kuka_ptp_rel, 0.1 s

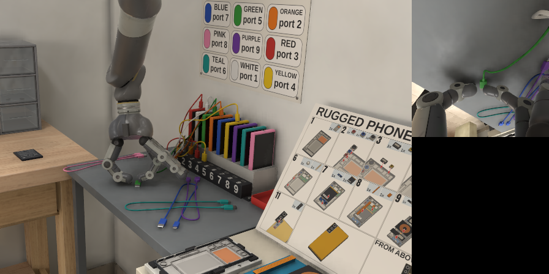R joints 35 78 49 96 118 -74 -48, 569 -49 12, -12 -23 -97, 54 -83 13, 11, tips 0 -19 158, 30 124 157, 0 15 159, -30 124 158. Torso joints 917. Base. Camera -263 -810 473, 80 53 -29, 56 -83 4

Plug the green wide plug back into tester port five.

PTP_REL {A1 -0.19, A2 0.10, A3 0.02, A4 -0.37, A5 0.17, A6 -0.11, A7 -0.14}
GRIP(0.0)
SET_thumb({thumb_x 0.0, thumb_y 1.1, thumb_z -0.6})
SET_index({index_x 0.0, index_y -2.5, index_z 2.0})
SET_middle({middle_x 0.0, middle_y -1.7, middle_z -0.5})
SET_ring({ring_x 0.0, ring_y -1.5, ring_z 1.0})
